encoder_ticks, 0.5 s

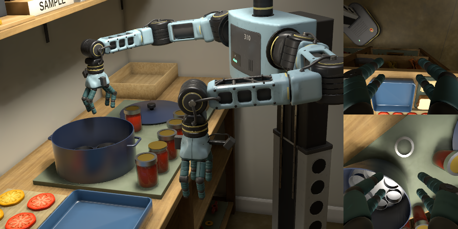R joints 76 56 -76 80 -98 91 3, 536 -350 177, -1 1 -100, -93 -36 0, 63, tips 19 -40 131, 19 40 131, -19 41 131, -19 -40 131. L joints 103 75 -106 102 93 -86 -99, 452 385 209, 0 0 -100, 58 81 0, 64, tips 19 40 131, 19 -40 131, -19 -40 131, -19 40 131. Torso joints 799. Base. Camera 812 1292 777, -30 -88 -37, -94 34 -6
2912,2680,1179,2957,936,3079,2077,63,19,-40,131,19,40,131,-19,41,131,-19,-40,131,3218,2906,845,3210,3101,1071,918,64,19,40,131,19,-40,131,-19,-40,131,-19,40,131,799,0,0,2048

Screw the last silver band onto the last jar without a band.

2907,2689,1175,2824,934,3051,1701,62,19,-40,131,19,39,131,-19,41,131,-19,-40,131,3218,2906,844,3210,3101,1070,919,63,18,40,131,19,-40,131,-19,-41,131,-19,40,131,799,0,0,2048
